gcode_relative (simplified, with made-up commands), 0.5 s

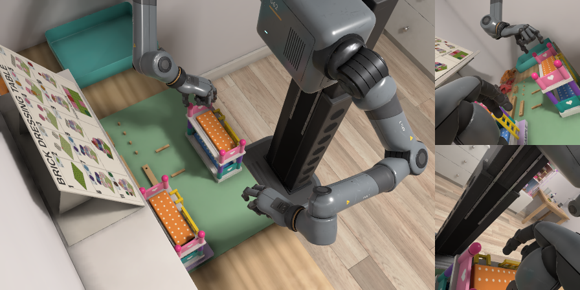R 340 -72 241, -5 11 -99, -89 44 10, 44, tips 16 5 124, 27 87 125, 6 44 75, -13 40 66. L 359 311 250, 13 -32 -94, -36 87 -34, 60, tips 17 -9 123, 27 -84 125, 6 -85 125, -13 -40 66. Base. Camera 763 646 1415, -29 -41 -86, -87 49 6

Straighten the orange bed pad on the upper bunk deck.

T1 G91 G1 X-17.7 Y49.1 Z-32.1 A-0.3 B-3.4 C19.2 S43.4
T2 G91 G1 X0.0 Y0.0 Z0.0 A0.0 B0.0 C0.0 S59.4
